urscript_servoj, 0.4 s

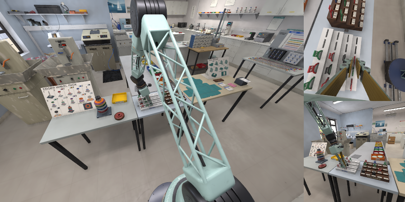R joints -3 49 101 -34 37 122, 822 -70 71, 0 -34 -94, -100 0 0, 14. Torso joints 148. Camera 60 182 786, 72 -25 -65, -33 -94 0
servoj([-0.0555, 0.8482, 1.7626, -0.5957, 0.6416, 2.1283])
rq_move(235)
set_torso([0.148])

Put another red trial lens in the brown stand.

servoj([-0.0560, 0.8471, 1.7657, -0.6030, 0.6378, 2.1377])
rq_move(255)
